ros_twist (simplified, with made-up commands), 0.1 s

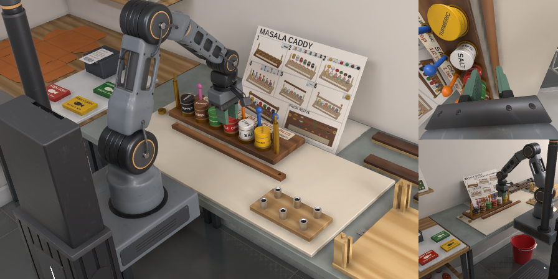R 448 34 134, 1 1 -100, -100 1 -1, 30. Base. Camera -656 -1101 1096, 56 62 -55, 70 -71 -9

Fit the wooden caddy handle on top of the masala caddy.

twist: {linear: {x: -0.035, y: -0.229, z: -0.021}, angular: {x: 0.00, y: 0.00, z: 0.00}}
gripper: {position: 0.030}
cmd_vel: {linear: {x: 0.000, y: 0.000}, angular: {z: 0.00}}
